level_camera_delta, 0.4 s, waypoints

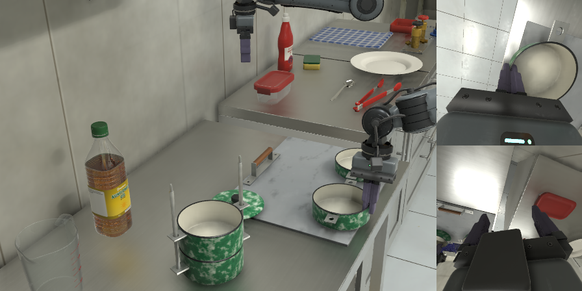R 62 551 1681, 0 100 0, 5 0 100, 94. L 320 747 1107, -9 98 -19, -90 0 43, 4. Base. Camera 797, -2 46 89, 100 4 0

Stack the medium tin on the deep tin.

L489410494500504500496 B500500500
